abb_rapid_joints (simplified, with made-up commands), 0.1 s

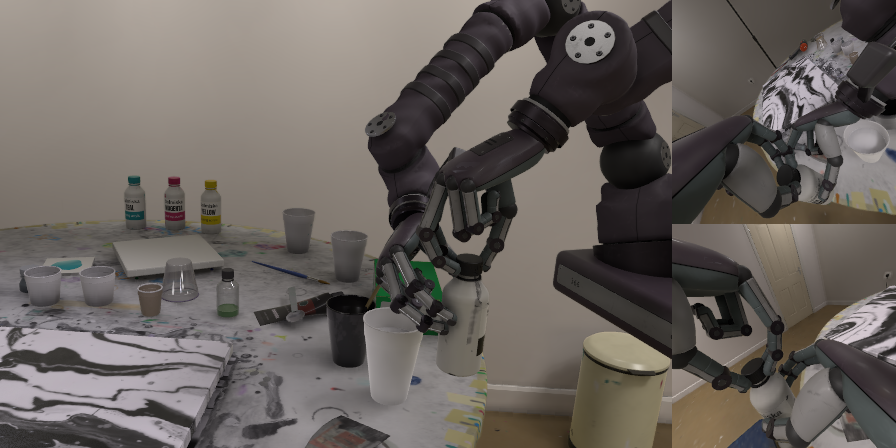R joints -28 45 -19 93 83 43 -51, 575 140 195, -32 77 -55, 93 36 -4, 43, tips 16 10 140, 25 68 142, 7 69 141, -10 36 58, -23 36 52. L joints -35 10 -20 125 -53 20 45, 571 143 259, -1 0 -100, -98 18 1, 17, tips 16 -24 139, 25 -53 139, 5 -60 141, -10 -36 57, -23 -35 52. Torso joints 485. Camera 916 749 484, -29 -92 -27, -96 29 4
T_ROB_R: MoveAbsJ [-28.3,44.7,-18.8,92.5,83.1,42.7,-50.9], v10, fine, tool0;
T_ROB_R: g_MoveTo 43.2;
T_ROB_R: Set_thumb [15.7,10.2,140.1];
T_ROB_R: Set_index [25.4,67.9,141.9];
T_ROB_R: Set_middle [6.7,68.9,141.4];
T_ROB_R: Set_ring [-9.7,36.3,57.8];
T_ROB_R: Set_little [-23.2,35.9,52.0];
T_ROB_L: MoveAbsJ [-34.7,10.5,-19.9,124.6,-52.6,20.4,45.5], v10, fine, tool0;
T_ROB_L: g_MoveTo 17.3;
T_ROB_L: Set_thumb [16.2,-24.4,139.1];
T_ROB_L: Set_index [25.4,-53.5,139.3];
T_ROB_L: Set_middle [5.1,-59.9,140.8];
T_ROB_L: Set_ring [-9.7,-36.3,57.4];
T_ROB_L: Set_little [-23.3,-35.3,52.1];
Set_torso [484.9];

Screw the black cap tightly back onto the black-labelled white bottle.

T_ROB_R: MoveAbsJ [-28.3,44.6,-18.8,92.6,83.1,42.8,-51.1], v10, fine, tool0;
T_ROB_R: g_MoveTo 28.5;
T_ROB_R: Set_thumb [19.7,59.4,124.9];
T_ROB_R: Set_index [21.0,40.9,131.0];
T_ROB_R: Set_middle [5.4,43.0,130.4];
T_ROB_R: Set_ring [-9.7,36.4,57.9];
T_ROB_R: Set_little [-23.2,36.0,52.1];
T_ROB_L: MoveAbsJ [-18.4,10.7,-3.8,118.4,-25.2,21.2,3.9], v800, fine, tool0;
T_ROB_L: g_MoveTo 2.5;
T_ROB_L: Set_thumb [19.2,-64.1,123.2];
T_ROB_L: Set_index [19.7,-35.6,130.9];
T_ROB_L: Set_middle [5.1,-37.9,129.7];
T_ROB_L: Set_ring [-9.7,-36.3,57.3];
T_ROB_L: Set_little [-23.3,-35.3,52.0];
